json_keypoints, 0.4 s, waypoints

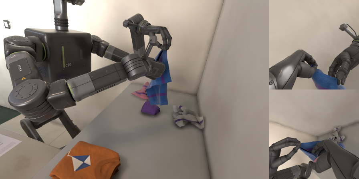R 502 77 1164, -50 87 5, 79 48 -40, 29, tips 15 26 124, 21 70 125, 4 71 125, -12 71 122, -28 72 109. L 527 119 1222, 55 -15 -82, -79 21 -57, 0, tips 15 -48 121, 21 -56 125, 4 -59 125, -13 -53 122, -28 -55 109. Base. Camera 715 -563 1304, -38 83 -40, 89 45 9
{"right": {"points": [561.8, -27.0, 1157.2, 482.7, 65.2, 1173.5, 521.6, 88.7, 1153.9], "thumb": [15.3, 26.3, 124.0], "index": [21.1, 70.5, 125.3], "middle": [3.9, 71.0, 124.9], "ring": [-12.5, 70.9, 121.8], "little": [-27.7, 72.5, 109.2]}, "left": {"points": [460.4, 136.9, 1320.4, 519.0, 121.0, 1216.4, 534.8, 116.7, 1227.9], "thumb": [15.1, -48.3, 120.8], "index": [20.6, -55.7, 124.6], "middle": [3.9, -58.7, 124.8], "ring": [-12.7, -53.2, 121.6], "little": [-27.8, -54.9, 109.0]}, "base": [0.0, 0.0, 0.000]}

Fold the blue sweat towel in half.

{"right": {"points": [555.3, -13.3, 1158.9, 475.3, 78.1, 1175.4, 514.4, 102.2, 1155.5], "thumb": [15.3, 23.6, 123.9], "index": [21.1, 69.3, 125.3], "middle": [3.8, 69.7, 124.9], "ring": [-12.5, 69.9, 121.8], "little": [-27.7, 72.2, 109.2]}, "left": {"points": [460.2, 136.8, 1320.6, 518.7, 120.9, 1216.5, 534.8, 116.6, 1228.2], "thumb": [17.3, -59.7, 115.5], "index": [20.3, -46.3, 121.3], "middle": [3.9, -53.4, 122.5], "ring": [-12.7, -53.0, 121.6], "little": [-27.8, -55.3, 109.0]}, "base": [-0.2, 0.0, 0.000]}
